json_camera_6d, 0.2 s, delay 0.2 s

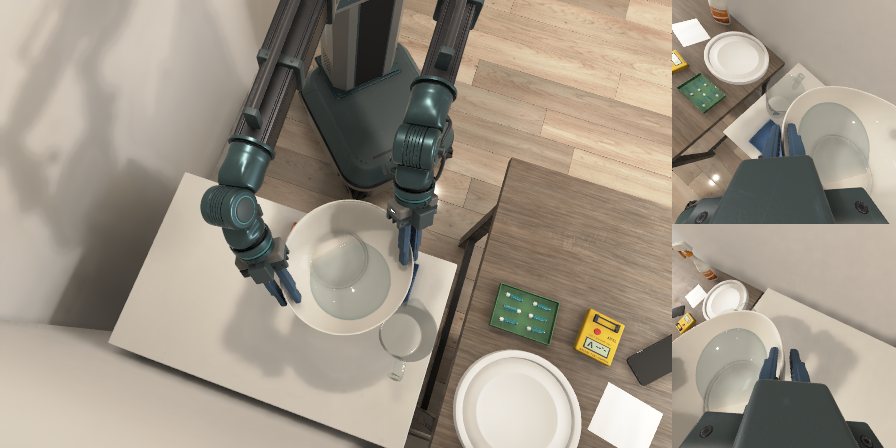R -86 135 923, 32 67 67, -95 24 21, 17. L 136 60 943, 4 76 65, -87 34 -35, 10. Camera 1203, 0 -25 -97
{"right": {"position": [-0.086, 0.135, 0.923], "rotation": [0.019, 0.699, -0.715, -0.947, 0.241, 0.211], "gripper": 0.017}, "left": {"position": [0.136, 0.060, 0.943], "rotation": [0.492, 0.548, -0.676, -0.870, 0.344, -0.354], "gripper": 0.010}}

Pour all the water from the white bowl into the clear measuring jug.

{"right": {"position": [-0.038, 0.148, 0.928], "rotation": [0.146, 0.732, -0.665, -0.925, 0.340, 0.171], "gripper": 0.000}, "left": {"position": [0.173, 0.043, 0.955], "rotation": [0.611, 0.512, -0.604, -0.786, 0.480, -0.389], "gripper": 0.000}}
